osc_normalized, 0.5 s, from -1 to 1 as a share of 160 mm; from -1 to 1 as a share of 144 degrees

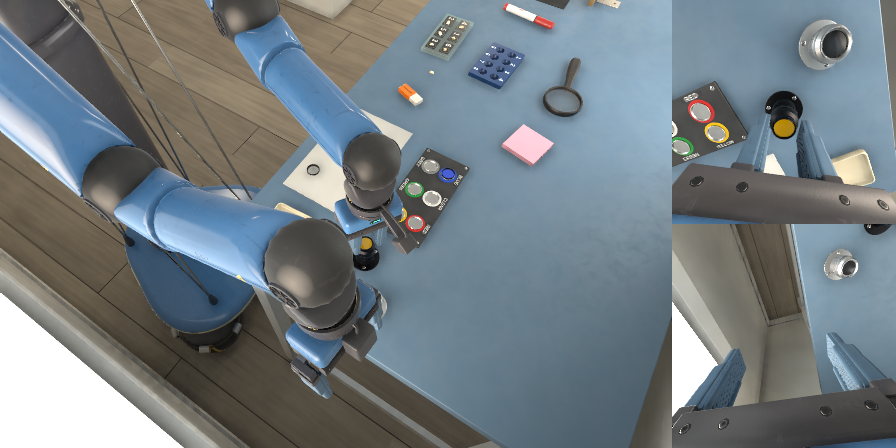R 685 -299 198, 16 -2 -99, 21 98 1, 94. L 619 -82 68, -1 0 -100, -66 -75 0, 32. Camera 749 -426 767, -24 44 -87, 90 44 -3

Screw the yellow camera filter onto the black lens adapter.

[0.000, 0.000, 0.000, 0.000, 0.000, 0.000, -1.00, -0.005, 0.004, -0.003, -0.001, -0.003, 0.001, 0.37]
